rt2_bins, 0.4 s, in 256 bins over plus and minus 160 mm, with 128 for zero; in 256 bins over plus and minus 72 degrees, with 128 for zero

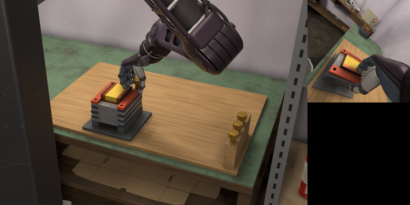R 388 -124 134, 1 0 -100, 41 91 1, 37, tips 13 14 104, 18 64 105, 4 64 106, -10 64 103, -23 66 91. Base. Camera -607 -414 700, 84 19 -51, 23 -97 1

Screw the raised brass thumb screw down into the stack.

0 155 115 128 128 128 128 137 128 128 128 128 128 128 128 128 128 128 128 128 128 128 129 128 128 128
